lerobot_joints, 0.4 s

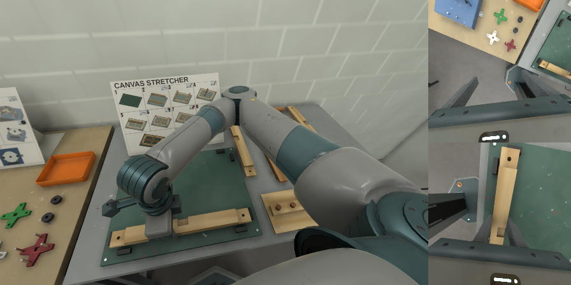R joints 79 11 -90 136 81 -96 50, 327 7 42, 0 -1 -100, 97 -26 0, 39. L joints 119 82 -80 130 -60 116 -108, 341 434 302, 0 -1 -100, 28 -96 0, 128. Torso joints 696. Base. Head -25 46. Camera 127 -31 564, 63 -29 -72, -42 -91 0
{"right_j1.pos": 79.1, "right_j2.pos": 10.6, "right_j3.pos": -90.4, "right_j4.pos": 136.0, "right_j5.pos": 81.0, "right_j6.pos": -96.4, "right_j7.pos": 50.0, "right_grip.pos": 31, "left_j1.pos": 119.3, "left_j2.pos": 82.3, "left_j3.pos": -80.4, "left_j4.pos": 130.2, "left_j5.pos": -59.7, "left_j6.pos": 115.5, "left_j7.pos": -108.5, "left_grip.pos": 100, "t1.pos": 695.6, "forward.pos": 0.0, "left.pos": 0.0, "turn_left.pos": 0.0, "pan.pos": -24.9, "tilt.pos": 45.9}

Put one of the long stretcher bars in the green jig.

{"right_j1.pos": 77.4, "right_j2.pos": 11.1, "right_j3.pos": -92.3, "right_j4.pos": 135.8, "right_j5.pos": 77.9, "right_j6.pos": -95.7, "right_j7.pos": 49.5, "right_grip.pos": 23, "left_j1.pos": 119.3, "left_j2.pos": 82.3, "left_j3.pos": -80.4, "left_j4.pos": 130.2, "left_j5.pos": -59.7, "left_j6.pos": 115.5, "left_j7.pos": -108.5, "left_grip.pos": 100, "t1.pos": 695.6, "forward.pos": 0.0, "left.pos": -0.1, "turn_left.pos": 0.0, "pan.pos": -24.9, "tilt.pos": 45.9}
